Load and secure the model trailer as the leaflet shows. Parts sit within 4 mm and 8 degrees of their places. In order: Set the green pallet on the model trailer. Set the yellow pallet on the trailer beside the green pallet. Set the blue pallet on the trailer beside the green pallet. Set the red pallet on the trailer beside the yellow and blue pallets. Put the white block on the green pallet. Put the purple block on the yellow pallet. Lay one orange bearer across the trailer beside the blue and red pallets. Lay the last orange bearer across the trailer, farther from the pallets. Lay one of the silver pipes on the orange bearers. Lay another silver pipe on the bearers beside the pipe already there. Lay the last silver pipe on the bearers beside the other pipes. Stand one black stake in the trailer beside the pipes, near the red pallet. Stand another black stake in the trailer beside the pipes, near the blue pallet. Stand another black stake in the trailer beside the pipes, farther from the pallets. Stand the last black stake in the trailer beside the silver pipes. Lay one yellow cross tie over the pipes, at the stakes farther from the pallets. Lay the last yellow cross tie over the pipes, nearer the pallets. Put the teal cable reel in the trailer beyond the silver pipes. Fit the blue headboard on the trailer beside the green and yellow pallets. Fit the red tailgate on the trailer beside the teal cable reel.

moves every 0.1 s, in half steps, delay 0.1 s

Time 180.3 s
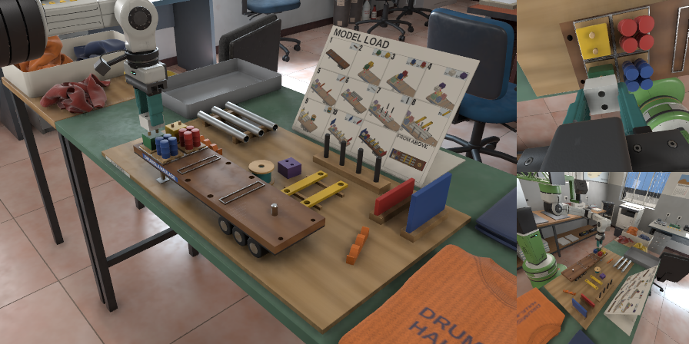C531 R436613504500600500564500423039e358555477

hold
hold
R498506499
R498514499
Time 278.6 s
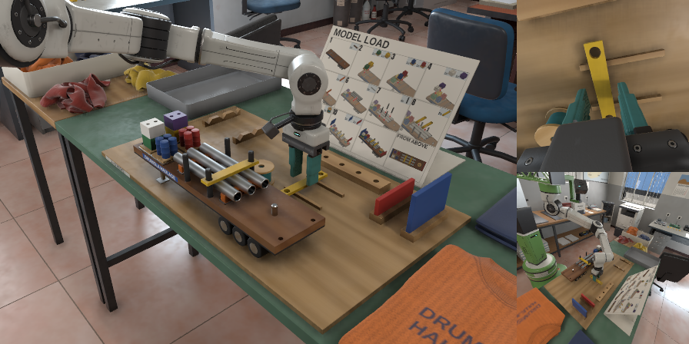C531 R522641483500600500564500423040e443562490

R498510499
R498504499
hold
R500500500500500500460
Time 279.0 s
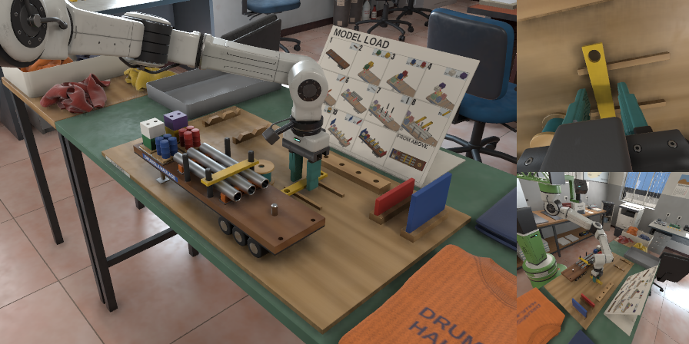C531 R522643483500600500564500423040e442563489

hold
hold
hold
hold
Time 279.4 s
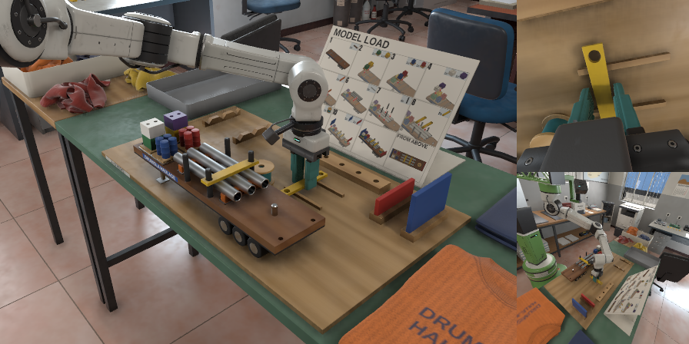C531 R522643483500600500564500423022e442563489

hold
hold
hold
R500490500
R500472500
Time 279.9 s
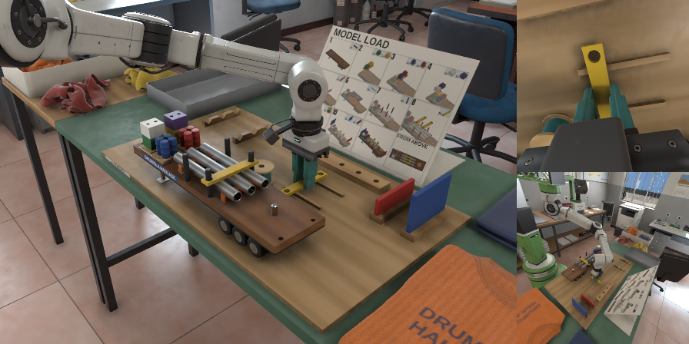C531 R522643483500600500564500423021e442562490

R498450499e495468513
R496428500
R489412500
R480404496
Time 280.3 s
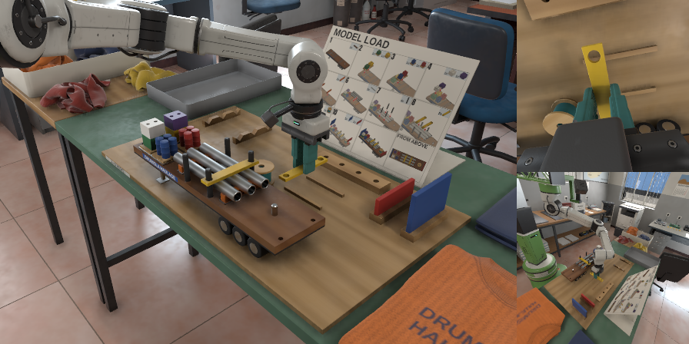C531 R521628483500600500564500423021e440555493

R465408497e461448521
R447416494e451450521
R430432491e432462520
R414452489e421476516
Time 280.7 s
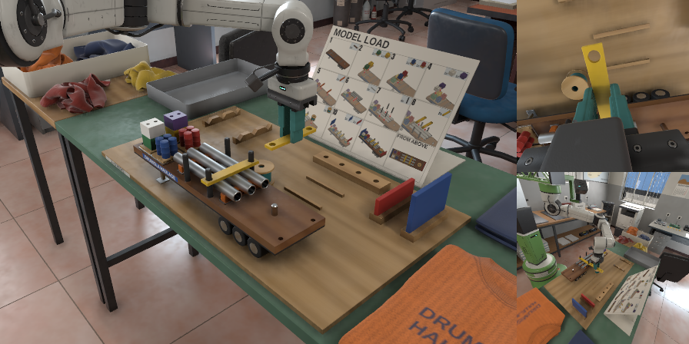C531 R510611481500600501564500423021e429545497

R403472489e409486511
R399492490e405494505
R399504488e399500500
R399508488e403502494
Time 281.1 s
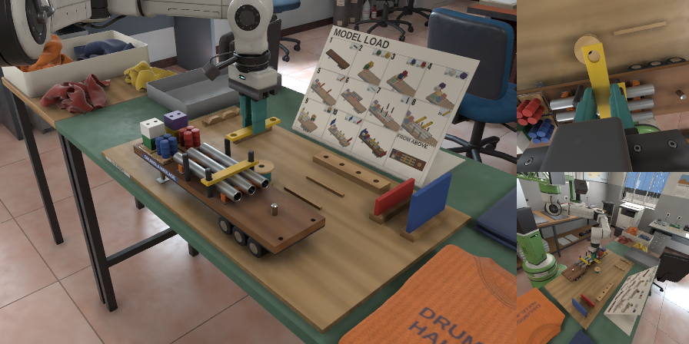C531 R489608479500600501564500423021e409543498

R408508489e408506489
R422512490e423506487
R441514491e438504488
R461514495e461504491
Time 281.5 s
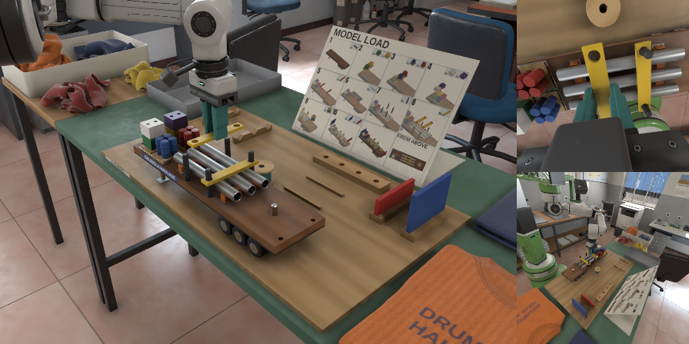C531 R472610477500600500564500423021e392544496

R479512498
R492506499
hold
hold
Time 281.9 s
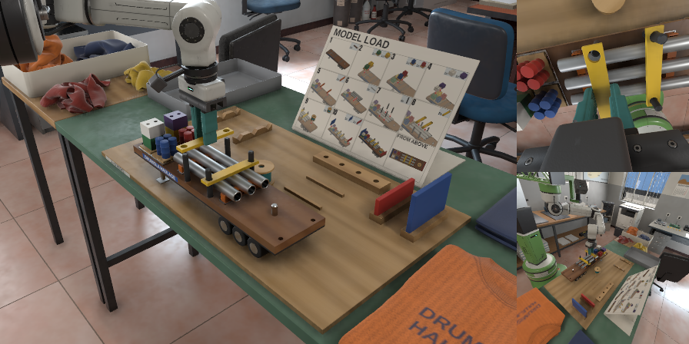C531 R470612477500600500564500423021e390545495

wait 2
R502508501
R502518501
R500518500
R500516500
